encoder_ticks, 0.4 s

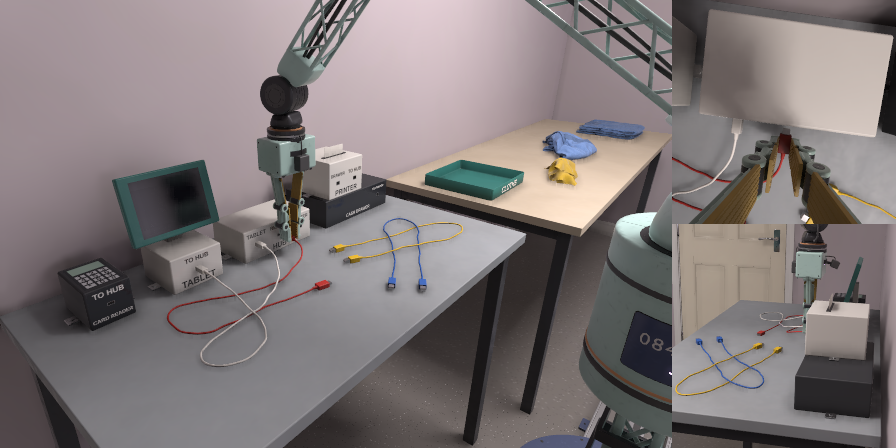R joints 71 50 93 0 37 18, 300 -797 887, 0 0 -100, -100 -1 0, 18. Torso joints 159. Camera 1011 -2 1358, -69 -61 -39, -67 74 1
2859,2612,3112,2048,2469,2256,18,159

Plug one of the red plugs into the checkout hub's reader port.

2861,2620,3092,2048,2481,2254,0,159
